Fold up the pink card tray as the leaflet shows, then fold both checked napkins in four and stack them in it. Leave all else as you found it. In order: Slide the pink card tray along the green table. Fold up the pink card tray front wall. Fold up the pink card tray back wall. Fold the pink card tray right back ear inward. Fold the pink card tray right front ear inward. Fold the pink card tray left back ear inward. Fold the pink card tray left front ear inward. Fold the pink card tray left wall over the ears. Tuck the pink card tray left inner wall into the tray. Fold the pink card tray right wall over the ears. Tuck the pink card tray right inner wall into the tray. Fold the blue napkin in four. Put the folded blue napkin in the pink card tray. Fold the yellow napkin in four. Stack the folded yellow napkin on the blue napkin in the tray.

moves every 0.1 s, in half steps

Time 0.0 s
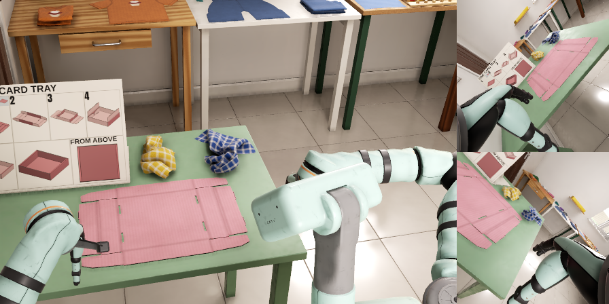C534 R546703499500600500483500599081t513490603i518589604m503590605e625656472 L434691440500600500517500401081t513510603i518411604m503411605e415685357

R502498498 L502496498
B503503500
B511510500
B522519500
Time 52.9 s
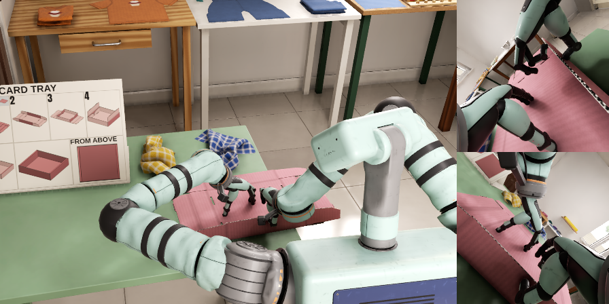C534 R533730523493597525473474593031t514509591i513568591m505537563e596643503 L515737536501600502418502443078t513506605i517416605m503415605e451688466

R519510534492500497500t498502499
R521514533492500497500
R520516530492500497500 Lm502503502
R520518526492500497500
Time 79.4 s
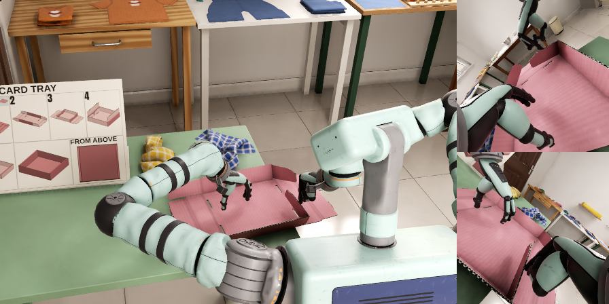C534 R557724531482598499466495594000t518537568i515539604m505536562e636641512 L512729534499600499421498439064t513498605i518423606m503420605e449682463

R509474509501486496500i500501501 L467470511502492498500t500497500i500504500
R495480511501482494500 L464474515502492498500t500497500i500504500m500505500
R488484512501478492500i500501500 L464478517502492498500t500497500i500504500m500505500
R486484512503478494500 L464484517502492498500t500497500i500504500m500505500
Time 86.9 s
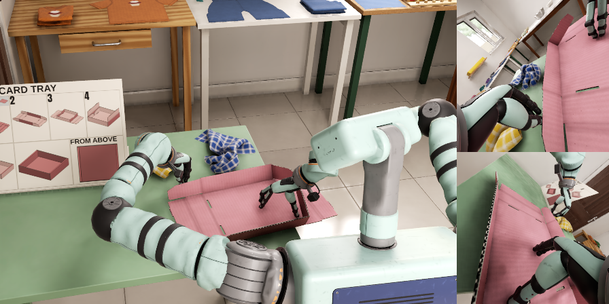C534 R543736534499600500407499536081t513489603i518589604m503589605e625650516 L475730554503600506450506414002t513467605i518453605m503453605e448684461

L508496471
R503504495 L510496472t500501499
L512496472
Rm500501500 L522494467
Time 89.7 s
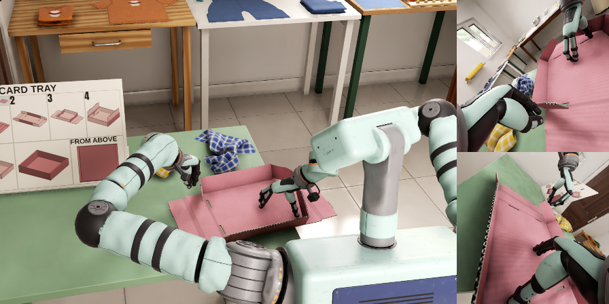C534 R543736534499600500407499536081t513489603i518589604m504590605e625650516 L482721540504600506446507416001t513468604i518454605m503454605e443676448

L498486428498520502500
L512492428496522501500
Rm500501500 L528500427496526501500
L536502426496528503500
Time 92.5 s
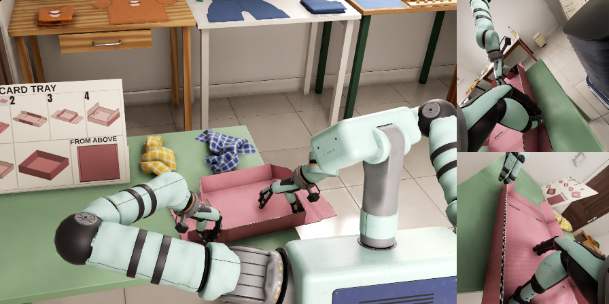C534 R543737534499600501407499536081t513489603i518589604m503591605e625651516 L495730498500600499411500454002t513468604i518454605m504454605e442665428

L500494546
L511492549
L520492544
R503506495m501496501 L532492538
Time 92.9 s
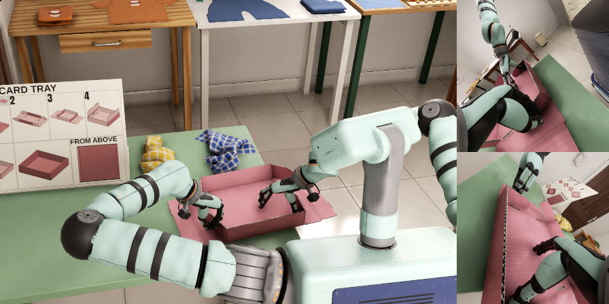C534 R543737534499600501407499536081t513489603i518589604m503591605e625651516 L497729509500600499411500454001t513468604i518454605m504454605e441672438

Rm501495501 L541494533
R503504495 L543496522
L540500515
L535500507
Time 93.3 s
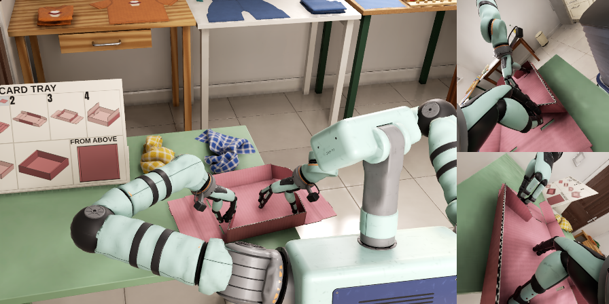C534 R542737534499600501407499536081t513489603i518589604m504590605e625651516 L506729515500600499411499454001t513468604i518454605m504453605e443677447

Rm500496502 L532498500
L528498496
L523500495i500499501
L516500496
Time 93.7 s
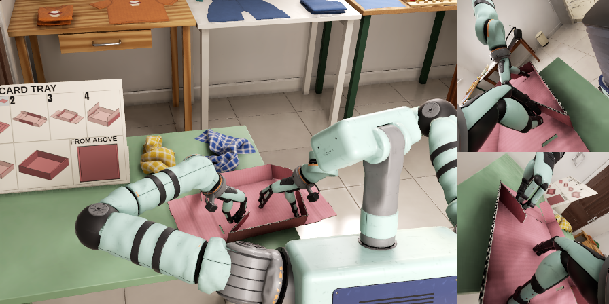C534 R543736534499600501407499536081t513489603i518589604m503590606e625651516 L512729514500600499411500454002t513468604i518454605m504453605e444678450

Li500499500
Rm500495501
hold
L498496498t500504501i500495500m500497500
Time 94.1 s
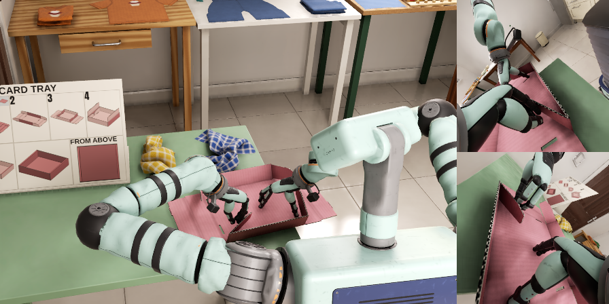C534 R542736534499600501407499536081t513489603i518589604m503590606e625651516 L512729514500600499411500454002t512468604i518453605m504453605e444678451

R505506495 L475488497502500500500t500509501i500489500m500491500
L453480494t500514500i500482499m500486500
L449476485t500517500i500483500m500485500
L456474474t500514500i500488500m500487500
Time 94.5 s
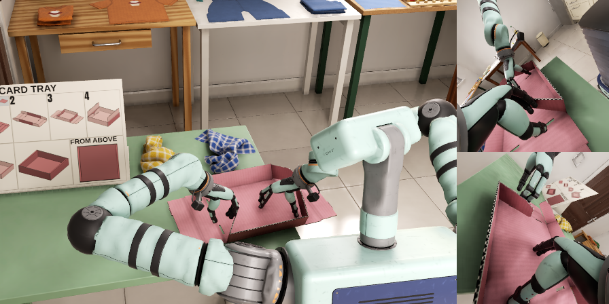C534 R542736534499600501407499536081t513489603i518589604m503590605e625651516 L503725512500600500411501454034t512483605i518435605m503438605e442674443

L467472462
Rm501495501 L472474461500500498500i500498500
L468482486505504489500
L459490514509510479500
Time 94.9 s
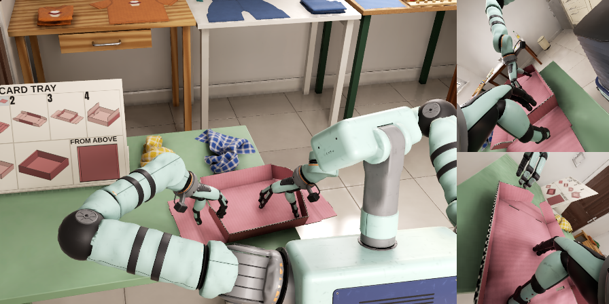C534 R543736534499600501407499536081t513489603i518589604m503590605e625651516 L495721507507600503411507456045t512489605i518432605m503432605e442667433

L455492526511512474500
L457494528511510474500
Rm500495501 L469494524511510478500e491556511
L472494518510508483500e491588507
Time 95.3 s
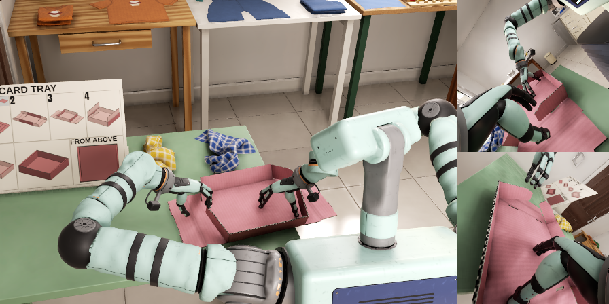C534 R543736534499600501407499536081t513489603i518589604m504590605e625651516 L487720514526596510410527465045t512489605i518432605m503432605e441673433

L468496515508504483500e495586505
L471502512509502481500e500588502
R503504495 L477510507509500477500e506594501
L480516503509500475500e512600502
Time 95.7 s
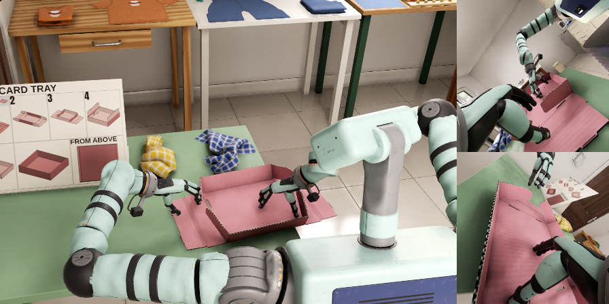C534 R542736534499600501407499536081t513489603i518589604m503589605e625650516 L481721517542589516416545468045t512489605i518432605m503432605e440692433

L480516505511500474500e519600507
L480516505511500474500e528598514
L480514505511500474500e537596521
L481514507509500477500e544590528
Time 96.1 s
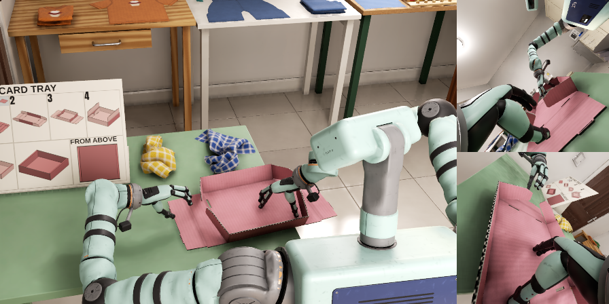C534 R542736534499600501407499536081t513489603i518589604m503589605e625650516 L476724518559577523428563473045t512489605i518432605m503432605e446714434

L483516506509500477500e549584536
L492526503506500483500e545566532
Rm501496501 L500536502e531538520
L504524501
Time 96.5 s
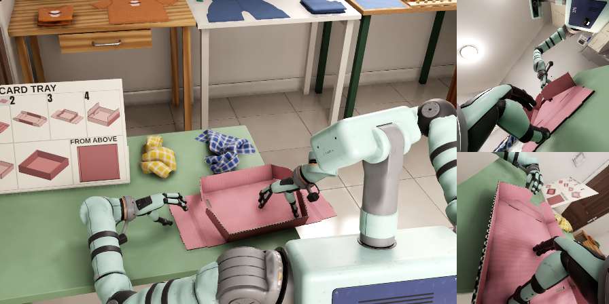C534 R542736534499600501407499536081t513489603i518589604m504589605e625650516 L474731519567570525435571475045t512489605i518432605m503432605e455728438

L504506499
hold
Rm500497501
hold
R505504495498500500500
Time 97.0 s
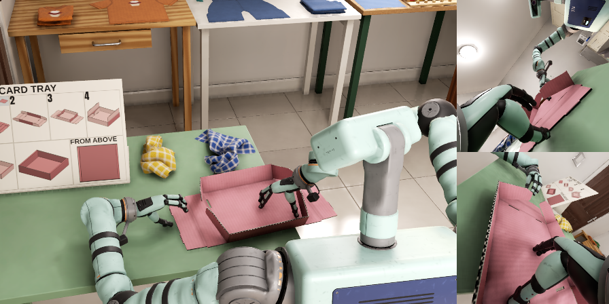C534 R543736534499600501407499536081t513489603i518589604m503589605e625650516 L474732519566571525434571475045t512489605i518432605m503432605e456729439

R506504497498500502500
R506504497497500505500
R505502495497500505500
R505502495499500504500t499500500
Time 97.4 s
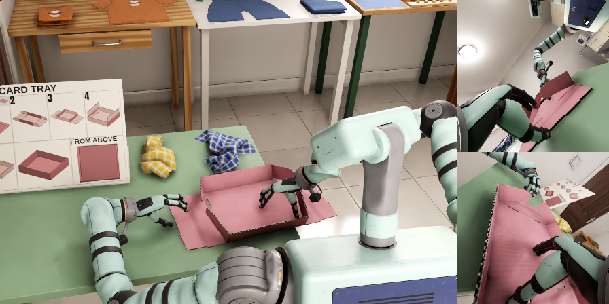C534 R543737534496600499407496536081t513489603i518589604m504589606e627652517 L474732519566571525434571475045t512489605i518432605m503432605e456729439

R504502497499502506500
R504504497497502506500
R506504497497500506500m500501500
hold
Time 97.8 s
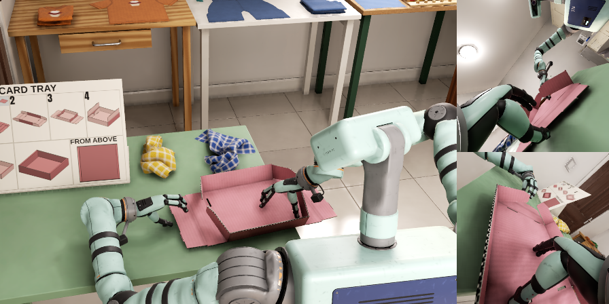C534 R543736534491600498407493537081t512489603i518589604m504588606e629654517 L474732519566571525434571475045t512489605i518432605m503432605e456729439

Rt501501500m500501499
Rm500501499
Rm500502499
hold
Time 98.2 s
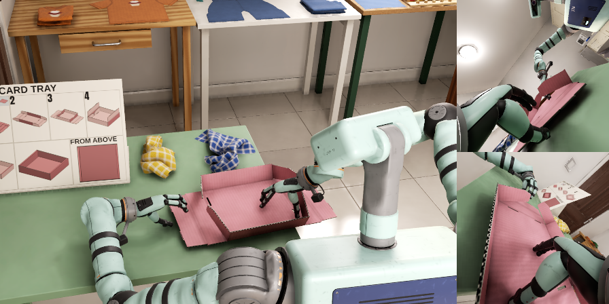C534 R543737534491600498407493537081t512489603i518589604m503589605e630654517 L474732519566571525434571475045t512489605i518432605m503432605e456729439

hold
Rt502501501
hold
R502502498m500502500
hold
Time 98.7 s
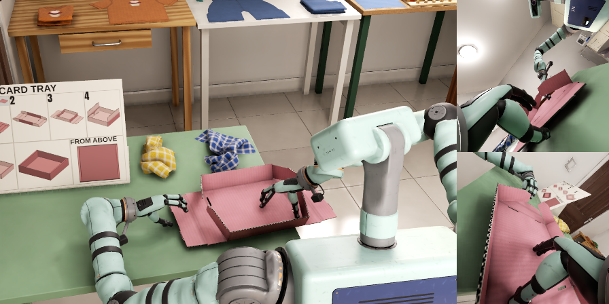C534 R543737534491600497407493537081t512490603i518589604m503590605e629654517 L474732519566571525434571475045t512489605i518432605m503432605e456729439

Rm500501501 L506496501
Rt502501500 L508496503500502500500
L511498505
Rt503501500 L513498506500502502500
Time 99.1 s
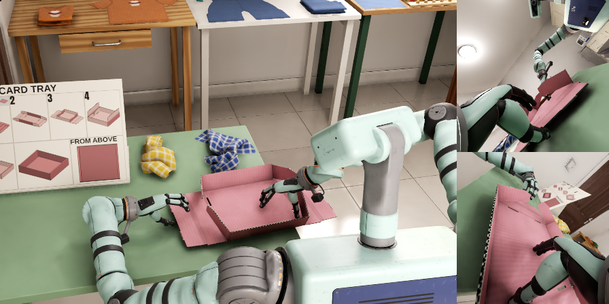C534 R543736534491600498407493536081t512489603i518589604m503591606e630654517 L475732520567570524434571475045t512489605i518432605m503432605e456729440

Rt503501500 L515498506
Rm500499500 L517496504
L517496504
L517496504
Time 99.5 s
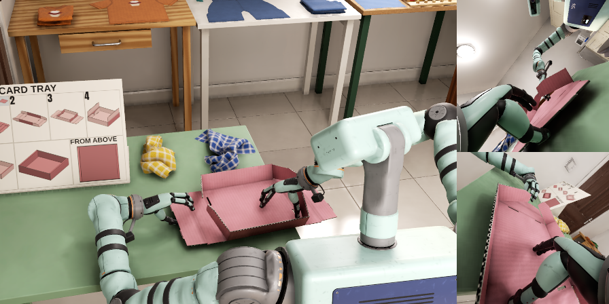C534 R543736534491600498407493536081t512489603i518589604m503591605e630654517 L479732521566571524433570476046t512490605i518432605m503432605e457730441

Rt503502500m500498500 L512496502
R502504498t503503500
Rt503504501
Rt503505501 Lt501499499
R502502498m500497500
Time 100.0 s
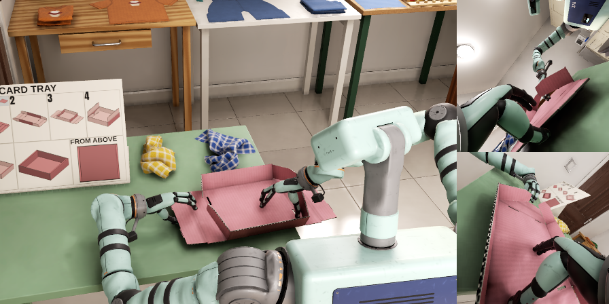C534 R543736534491600498407493536081t513490602i518589604m504591605e630654517 L480732522566571524433570476045t513489604i518432605m503432605e457730441

hold
hold
Rm500497501 Lt500500501
R500508498502500498500
R500512498501500496500
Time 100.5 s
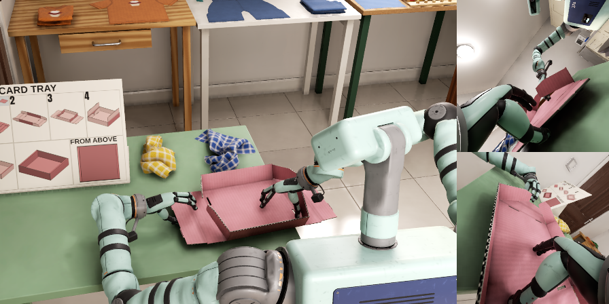C534 R543737534493600498407494536081t513490602i518589604m503590605e629653517 L480732522566571524433570476046t513490605i518432605m503432605e457730441

R500514498501500494500 L502498500
R500514498503500492500
R500516500503502492500
R500516500501502494500
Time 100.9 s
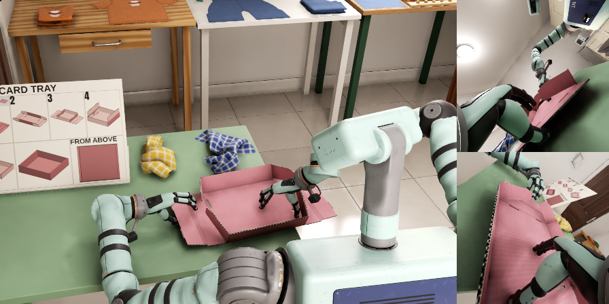C534 R543737534498600501407498536081t514491603i518589604m504589604e626651516 L480732521566571524433570476046t513490605i518432605m503432605e457730441

Rm500498502
Lt500498499
R502518498497500496500
Rt501503500m499499502
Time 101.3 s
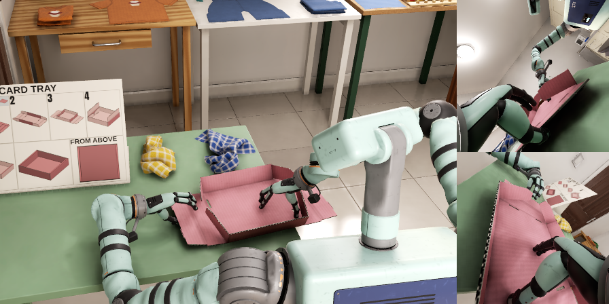C534 R543737534498600501407498536081t515491603i518589604m504589604e625651516 L480732521566571524433570476045t513489604i518432605m503432605e457730441

hold
Rt500503501m499499503 Lt500499500
R504518497m499500503
Rt499503501
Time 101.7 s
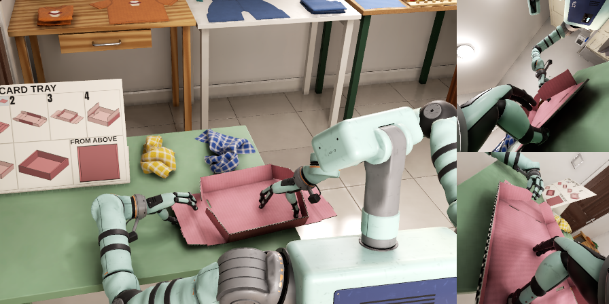C534 R543737534497600502407497536081t515491603i518589604m504588606e625652516 L480732521566571524433570476045t512489604i518432605m503432605e458730441

hold
Rm499501501
Rt498502500 Lt500499501
hold
Rm498502501
Rt498502500 Lt501498500
Rt497502500
hold
Rm499502500
Rm499503500
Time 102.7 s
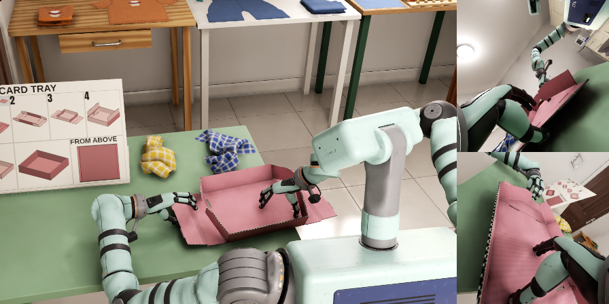C534 R543737534497600502407497536081t514492603i518589604m503589606e625652516 L480732521566571524433570476045t513490605i518432605m503432605e457730441

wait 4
Rt497502500m499503501
hold
hold
Rm499504501 Lt501498499
hold
hold
hold
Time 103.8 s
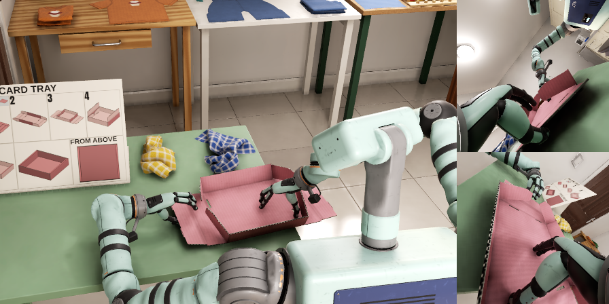C534 R543737534498600501407497536081t513493603i518589604m503589605e625652516 L480732521566571524433570476045t513489604i518432605m503432605e457730441

hold
hold
L506486503t500499501
L513472506
Rm499505500 L513472504t500499501
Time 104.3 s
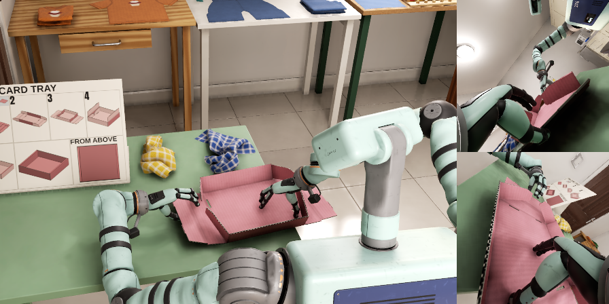C534 R543737534498600501407497536081t513493603i518589604m503589605e625652516 L482728522566571524433570476046t513491605i518432605m503432605e457729442

L508478503
L506480503
L509478505t501496500
L511478505
